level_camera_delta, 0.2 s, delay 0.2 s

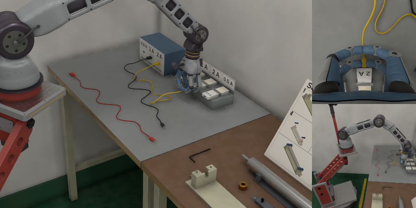R 146 1052 1823, -9 99 -6, -54 0 84, 0, tips 18 -6 131, 18 5 131, -18 11 130, -18 -12 130. Base. Camera 1096, 1 52 85, 100 -2 0

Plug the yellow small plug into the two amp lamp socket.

R501500501500500500523t500484500i500517500m500511501r500490501 B500500500
